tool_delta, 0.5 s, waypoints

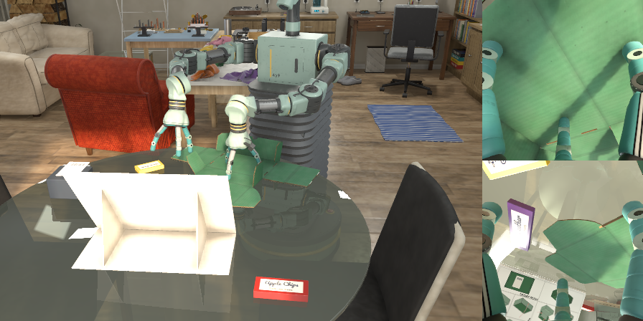R -258 665 1566, -10 95 -29, 98 4 -21, 142, tips 0 -82 146, 71 40 147, -71 41 147. L -21 747 1580, 0 100 0, -47 0 -88, 142, tips 0 81 147, 71 -40 147, -71 -38 148. Base. Camera 762, -1 41 91, 100 2 0

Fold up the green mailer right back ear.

R487571521500499514500t500500500i497517497m500500500 L501500517500501499490t500498500i484509506m505509502 B500500500
